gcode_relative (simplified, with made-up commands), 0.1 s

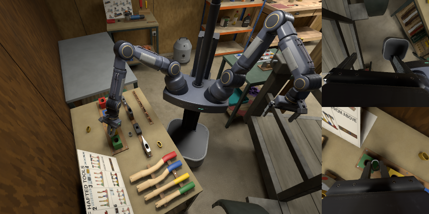R 502 -473 863, 38 -12 -92, -20 -98 4, 24. L 282 431 1116, 0 0 -100, 0 -100 0, 110. Base. Camera 935 19 1746, -63 -21 -74, -31 95 -1

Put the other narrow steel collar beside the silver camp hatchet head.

T1 G91 G1 X-3.2 Y13.7 Z-0.3 A-0.1 B0.1 C4.0 S0.0
